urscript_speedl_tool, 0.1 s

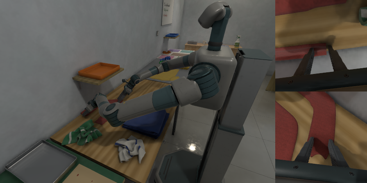R -183 709 1139, -62 78 -8, -13 0 99, 45. L -431 711 942, -63 72 30, -43 0 -90, 45. Base. Camera 1479, 0 48 88, 100 1 0

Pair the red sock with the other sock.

speedl(in_tool([0.000, 0.000, 0.000, 0.00, 0.00, 0.00]), a=5) # right
rq_move(164) # right
speedl(in_tool([-0.006, -0.001, 0.001, 0.00, 0.00, 0.00]), a=5) # left
rq_move(166) # left
set_base([0.000, 0.000, 0.00])
